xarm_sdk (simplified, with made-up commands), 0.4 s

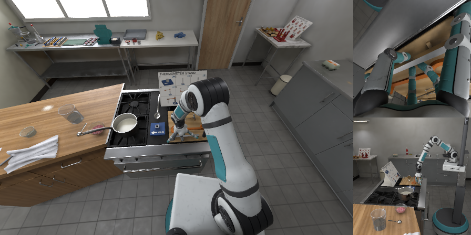R 501 222 55, 4 -14 -99, 98 21 1, 25, tips 0 -19 145, 109 -35 133, 13 17 145, -12 16 145, -108 -35 133. Base. Head 8 52. Camera 17 199 908, 61 8 -79, 14 -99 0
arm.set_servo_cartesian([501.1, 222.1, 55.1, 179.7, 8.1, 102.3])
arm.set_gripper_position(133)
arm.move_thumb(0.0, -19.4, 144.8)
arm.move_index(109.0, -35.3, 132.8)
arm.move_middle(12.6, 17.5, 145.1)
arm.move_ring(-11.6, 16.4, 145.2)
arm.move_little(-108.2, -35.3, 133.4)
base.move(0.0, 0.0, 0.0)
head.move(8.0, 52.1)

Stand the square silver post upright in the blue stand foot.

arm.set_servo_cartesian([501.3, 222.0, 55.1, 179.7, 8.1, 102.3])
arm.set_gripper_position(104)
arm.move_thumb(0.0, -16.9, 146.7)
arm.move_index(113.0, -36.3, 128.8)
arm.move_middle(10.2, 14.2, 146.4)
arm.move_ring(-9.9, 12.9, 147.0)
arm.move_little(-113.2, -36.3, 129.4)
base.move(0.0, 0.2, 0.0)
head.move(7.8, 52.1)
